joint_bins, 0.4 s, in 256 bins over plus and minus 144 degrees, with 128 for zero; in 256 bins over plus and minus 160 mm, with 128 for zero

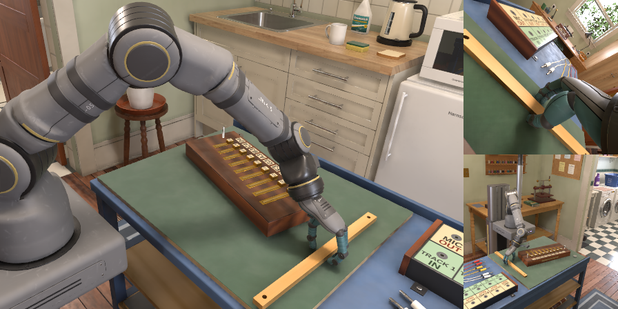R joints 44 44 20 93 -69 49 110, 457 -320 27, 0 1 -100, -4 -100 0, 33, tips 13 16 104, 20 62 106, 5 62 105. Torso joints 568. Base. Camera -71 -576 540, 63 60 -49, 71 -70 5

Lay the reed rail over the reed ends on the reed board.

128 128 128 128 128 128 128 83 128 132 128 128 124 128 128 125 128 128 128 128 128
